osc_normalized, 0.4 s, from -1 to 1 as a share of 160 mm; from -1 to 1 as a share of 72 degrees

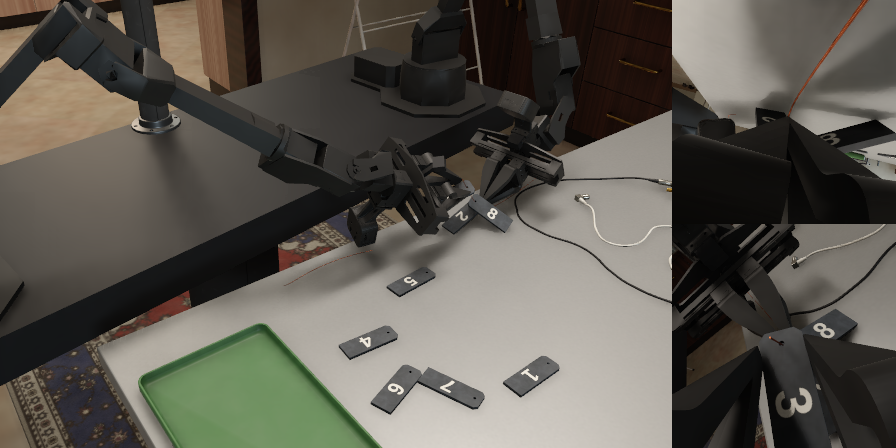R 359 159 70, 22 91 -36, 88 -34 -33, 24. L 366 221 26, -1 -85 -52, 100 0 -1, 0. Camera 824 -529 535, -61 58 -54, 69 72 0

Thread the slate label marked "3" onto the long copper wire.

[0.006, 0.060, -0.074, -0.074, 0.044, 0.000, 0.57, 0.000, 0.000, 0.000, 0.000, 0.000, 0.000, 1.00]
